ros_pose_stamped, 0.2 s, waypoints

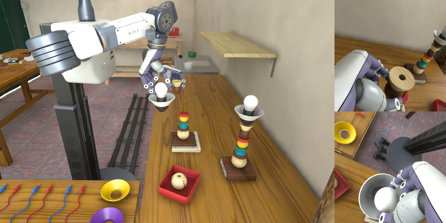R 450 -314 323, 50 -1 -86, -86 2 -50, 25, tips 15 19 124, 15 72 125, 7 45 63, -10 43 56, -22 42 51. L 485 -100 248, 26 -78 -57, -95 -32 1, 17, tips 15 -24 124, 15 -68 125, 7 -45 63, -10 -43 56, -22 -42 51. Base. Camera 576 -1014 588, -13 89 -45, 99 15 1
right_pose: {position: {x: 0.4502, y: -0.3140, z: 0.3235}, orientation: {x: -0.673, y: 0.692, z: -0.186, w: 0.182}}
right_gripper: {position: 0.0248}
right_thumb: {thumb_x: 0.0152, thumb_y: 0.0189, thumb_z: 0.1243}
right_index: {index_x: 0.0155, index_y: 0.0725, index_z: 0.1252}
right_middle: {middle_x: 0.0067, middle_y: 0.0448, middle_z: 0.0631}
right_ring: {ring_x: -0.0100, ring_y: 0.0428, ring_z: 0.0558}
right_little: {little_x: -0.0221, little_y: 0.0421, little_z: 0.0509}
left_pose: {position: {x: 0.4853, y: -0.0999, z: 0.2476}, orientation: {x: 0.721, y: -0.517, z: 0.373, w: 0.272}}
left_gripper: {position: 0.0174}
left_thumb: {thumb_x: 0.0146, thumb_y: -0.0238, thumb_z: 0.1243}
left_index: {index_x: 0.0147, index_y: -0.0677, index_z: 0.1251}
left_middle: {middle_x: 0.0066, middle_y: -0.0447, middle_z: 0.0628}
left_ring: {ring_x: -0.0099, ring_y: -0.0428, ring_z: 0.0559}
left_little: {little_x: -0.0219, little_y: -0.0417, little_z: 0.0508}
base: {forward: 0.0000, left: 0.0000, turn_left: 0.000}

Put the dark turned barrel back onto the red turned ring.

right_pose: {position: {x: 0.4505, y: -0.3145, z: 0.3239}, orientation: {x: -0.673, y: 0.692, z: -0.186, w: 0.183}}
right_gripper: {position: 0.0099}
right_thumb: {thumb_x: 0.0162, thumb_y: 0.0342, thumb_z: 0.1215}
right_index: {index_x: 0.0172, index_y: 0.0569, index_z: 0.1217}
right_middle: {middle_x: 0.0067, middle_y: 0.0449, middle_z: 0.0631}
right_ring: {ring_x: -0.0101, ring_y: 0.0430, ring_z: 0.0556}
right_little: {little_x: -0.0215, little_y: 0.0413, little_z: 0.0508}
left_pose: {position: {x: 0.5111, y: -0.1356, z: 0.2588}, orientation: {x: 0.721, y: -0.516, z: 0.373, w: 0.272}}
left_gripper: {position: 0.0023}
left_thumb: {thumb_x: 0.0159, thumb_y: -0.0385, thumb_z: 0.1204}
left_index: {index_x: 0.0169, index_y: -0.0533, index_z: 0.1214}
left_middle: {middle_x: 0.0066, middle_y: -0.0439, middle_z: 0.0634}
left_ring: {ring_x: -0.0099, ring_y: -0.0423, ring_z: 0.0561}
left_little: {little_x: -0.0213, little_y: -0.0411, little_z: 0.0512}
base: {forward: 0.0000, left: -0.0001, turn_left: 0.000}
